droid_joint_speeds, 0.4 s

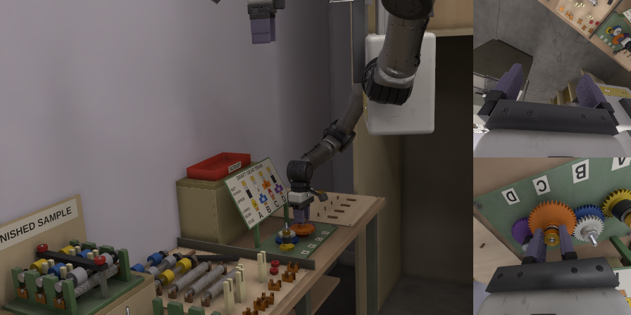R joints 22 39 -70 114 34 -84 -87, 307 -158 78, 0 0 -100, 44 90 0, 25. L joints 12 125 12 104 130 -103 19, 327 461 729, 0 0 -100, 0 -100 0, 94. Torso joints 498. Base. Camera 173 1678 756, 18 -95 -23, -98 -17 -7

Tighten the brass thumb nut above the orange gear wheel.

[-0.42, -0.17, 0.55, 0.00, -0.21, -0.22, 1.56, 1.00, 0.00, 0.00, 0.00, 0.00, 0.00, 0.00, 0.00, 0.00, -0.001, 0.000, 0.000, 0.000]
